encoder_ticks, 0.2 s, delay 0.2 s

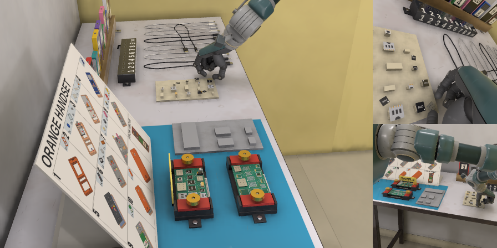R joints 53 80 -88 103 29 -54 97, 462 -449 11, 1 0 -100, 74 -67 1, 10, tips 17 29 106, 18 65 108, 6 43 74, -10 40 66, -22 39 60. Torso joints 707. Base. Camera 631 740 616, -7 -84 -54, -100 9 -2
2648,2955,1050,3225,2373,1438,3147,10,17,29,106,18,65,108,6,43,74,-10,40,66,-22,39,60,707,0,0,2048

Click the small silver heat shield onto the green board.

2638,2947,1047,3211,2363,1453,3153,10,17,29,106,18,66,108,6,43,74,-10,40,66,-21,39,60,707,0,0,2048
